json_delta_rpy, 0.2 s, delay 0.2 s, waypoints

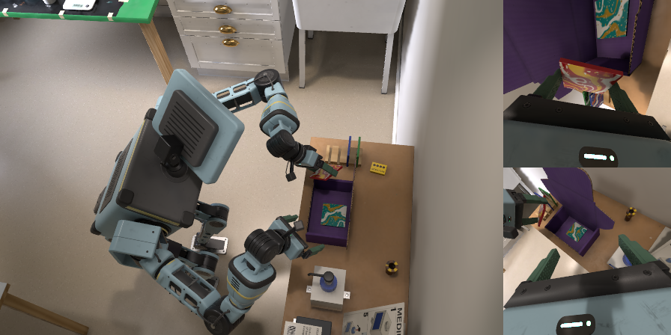R 596 -151 274, 48 52 -71, 74 -67 1, 110. L 618 120 158, 68 -2 -73, -68 36 -64, 84. Base. Camera 703 -642 1615, -20 45 -87, 97 19 -13

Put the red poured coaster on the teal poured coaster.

{"right": {"position": {"x": -0.1, "y": 0.5, "z": 0.1}}, "left": {"position": {"x": 3.6, "y": -56.5, "z": -15.5}, "rotation": {"roll": 24.8, "pitch": 11.7, "yaw": -30.1}, "grip": 0.67}, "base": {"forward": -0.2, "left": 0.3, "turn_left": 0.0}}
